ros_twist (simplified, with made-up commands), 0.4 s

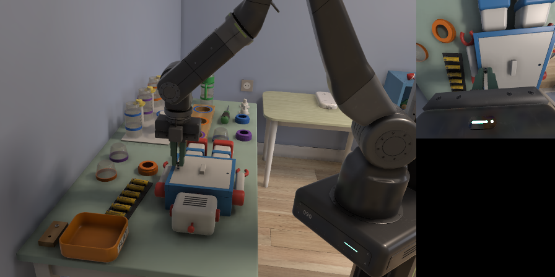R 383 -348 102, 0 0 -100, -78 63 0, 8. Base. Camera 776 386 585, -49 -75 -45, -85 53 4

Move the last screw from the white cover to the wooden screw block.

twist: {linear: {x: 0.127, y: 0.013, z: 0.074}, angular: {x: 0.00, y: -0.06, z: -0.58}}
gripper: {position: 0.005}
cmd_vel: {linear: {x: 0.000, y: 0.000}, angular: {z: 0.000}}
